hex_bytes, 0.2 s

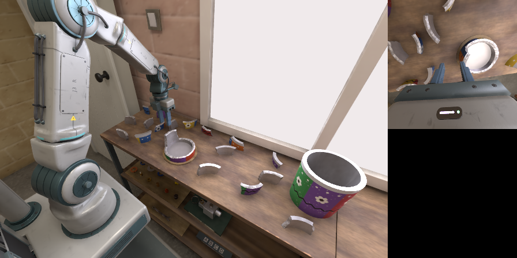R -146 459 675, 4 100 -5, 79 -6 -61, 38. Camera 579, -1 60 80, 100 2 0

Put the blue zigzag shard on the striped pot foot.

8DD5CE8127F081A534A86
